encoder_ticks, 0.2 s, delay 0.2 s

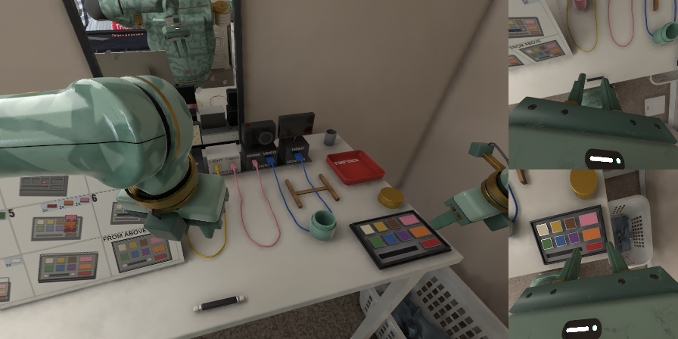R joints 71 103 -68 123 98 -72 -135, 425 -489 96, 34 -7 -94, 0 -100 8, 47. L joints 117 20 -87 117 119 -105 -73, 452 6 196, 27 -11 -96, -41 -91 -1, 29. Torso joints 204. Base. Camera 211 -22 488, 76 -19 -62, -25 -97 0
2861,3216,1278,3448,3157,1231,515,47,3374,2271,1055,3383,3405,857,1222,29,204,0,0,2048

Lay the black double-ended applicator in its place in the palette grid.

2862,3147,1322,3464,3192,1172,471,28,3358,2358,1038,3433,3381,860,1235,29,204,0,0,2048
